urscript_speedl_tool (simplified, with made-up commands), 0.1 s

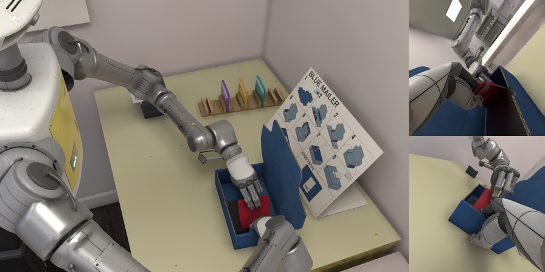R 163 1052 616, -6 97 23, -24 -24 94, 17, tips 16 34 134, 25 67 136, 6 67 135, -11 67 131. L 151 983 701, 44 81 -38, -21 50 84, 3, tips 17 -39 134, 26 -59 135, 8 -58 136, -11 -46 60. Base. Camera 1074, 0 71 71, 100 -1 0

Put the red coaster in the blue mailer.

right: speedl(in_tool([0.000, 0.000, 0.000, 0.00, 0.00, 0.00]), a=5)
right: rq_move(215)
right: set_thumb([0.000, 0.000, 0.000])
right: set_index([0.000, 0.000, 0.000])
right: set_middle([0.000, 0.000, 0.000])
right: set_ring([0.000, 0.000, 0.000])
left: speedl(in_tool([0.000, 0.000, 0.000, 0.00, 0.00, 0.00]), a=5)
left: rq_move(247)
left: set_thumb([0.000, 0.012, 0.010])
left: set_index([0.000, -0.021, 0.000])
left: set_middle([0.000, -0.021, 0.000])
left: set_ring([0.000, 0.000, 0.000])
set_base([0.000, 0.000, 0.00])
